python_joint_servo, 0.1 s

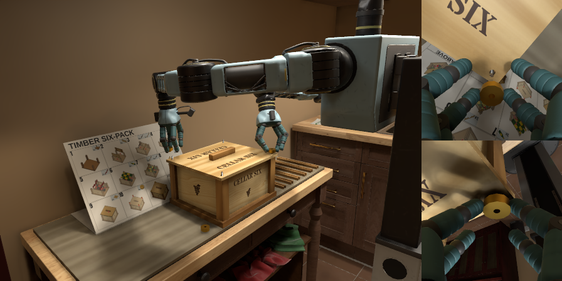R joints 63 20 -77 104 -92 89 24, 325 38 206, -34 23 -91, -56 -83 0, 23, tips 19 -15 130, 19 24 133, -19 27 131, -19 -27 131. L joints 84 45 -88 71 -89 89 153, 556 295 228, -6 -5 -100, -60 80 0, 38, tips 19 27 131, 19 -27 131, -19 -19 133, -19 20 133. Torso joints 860. Base. Camera -273 914 533, 69 -67 -27, -70 -71 -3
right.servo_j([1.104, 0.354, -1.341, 1.809, -1.602, 1.546, 0.426])
right.gripper.move(0.023)
right.move_thumb(0.019, -0.015, 0.130)
right.move_index(0.019, 0.024, 0.133)
right.move_middle(-0.019, 0.027, 0.131)
right.move_ring(-0.019, -0.027, 0.131)
left.servo_j([1.470, 0.793, -1.534, 1.245, -1.557, 1.551, 2.663])
left.gripper.move(0.038)
left.move_thumb(0.019, 0.027, 0.131)
left.move_index(0.019, -0.027, 0.131)
left.move_middle(-0.019, -0.019, 0.133)
left.move_ring(-0.019, 0.020, 0.133)
torso.move(0.860)
base.move(0.000, 0.000, 0.000)

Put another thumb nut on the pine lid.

right.servo_j([1.104, 0.354, -1.341, 1.808, -1.603, 1.545, 0.425])
right.gripper.move(0.008)
right.move_thumb(0.019, -0.012, 0.130)
right.move_index(0.019, 0.018, 0.132)
right.move_middle(-0.019, 0.027, 0.132)
right.move_ring(-0.019, -0.027, 0.132)
left.servo_j([1.452, 0.805, -1.539, 1.279, -1.563, 1.529, 2.684])
left.move_index(0.019, -0.028, 0.131)
left.move_middle(-0.019, -0.005, 0.128)
left.move_ring(-0.019, 0.005, 0.128)
